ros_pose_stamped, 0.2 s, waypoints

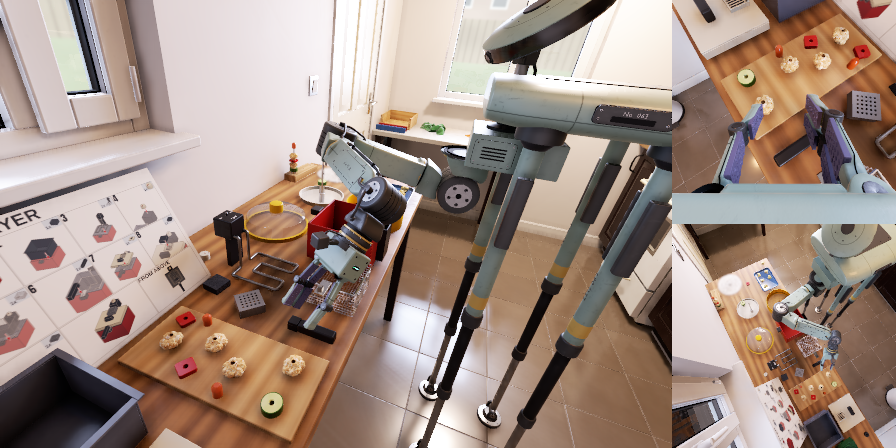R 443 513 114, 36 53 -77, 83 -56 1, 54. Base. Camera 248 925 546, 29 -83 -48, -93 -37 7
pose: {position: {x: 0.4432, y: 0.5128, z: 0.1143}, orientation: {x: -0.829, y: -0.444, z: -0.302, w: 0.159}}
gripper: {position: 0.0537}
base: {forward: 0.0000, left: 0.0000, turn_left: 0.000}

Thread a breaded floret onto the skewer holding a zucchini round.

pose: {position: {x: 0.4331, y: 0.5424, z: 0.0967}, orientation: {x: -0.812, y: -0.470, z: -0.299, w: 0.173}}
base: {forward: -0.0002, left: 0.0002, turn_left: 0.000}
